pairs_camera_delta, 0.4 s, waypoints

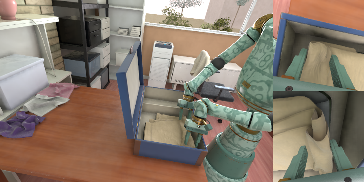R 310 181 933, -18 98 6, 98 17 9, 44. L 291 279 766, -23 96 16, -97 -24 5, 44. Base. Camera 709, 9 -85 -52

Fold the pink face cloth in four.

R: position x=+2 y=-1 z=+0 rotation rx=+0.0 ry=+0.5 rz=-0.8 grip=+3 | L: position x=+2 y=-1 z=+0 rotation rx=-0.3 ry=+0.5 rz=-0.8 grip=+3
